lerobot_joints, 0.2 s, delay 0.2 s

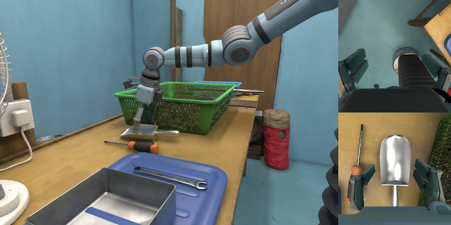R joints 33 44 46 -154 73 8, 412 -605 55, 14 -27 -95, -59 -80 14, 89. L joints 65 0 45 0 -110 0, 552 212 200, 0 0 -100, 0 -100 0, 120. Torso joints 322. Camera 571 84 269, -34 -91 -24, -93 36 -1
{"right_j1.pos": 32.7, "right_j2.pos": 43.7, "right_j3.pos": 45.8, "right_j4.pos": -154.4, "right_j5.pos": 73.2, "right_j6.pos": 8.0, "right_grip.pos": 75, "left_j1.pos": 65.5, "left_j2.pos": 0.0, "left_j3.pos": 44.9, "left_j4.pos": 0.0, "left_j5.pos": -110.3, "left_j6.pos": 0.0, "left_grip.pos": 100, "t1.pos": 322.0}

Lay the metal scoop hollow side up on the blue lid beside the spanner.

{"right_j1.pos": 36.0, "right_j2.pos": 41.8, "right_j3.pos": 36.7, "right_j4.pos": -156.5, "right_j5.pos": 67.0, "right_j6.pos": 5.1, "right_grip.pos": 74, "left_j1.pos": 65.5, "left_j2.pos": 0.0, "left_j3.pos": 44.7, "left_j4.pos": -0.1, "left_j5.pos": -110.3, "left_j6.pos": 0.0, "left_grip.pos": 100, "t1.pos": 322.0}
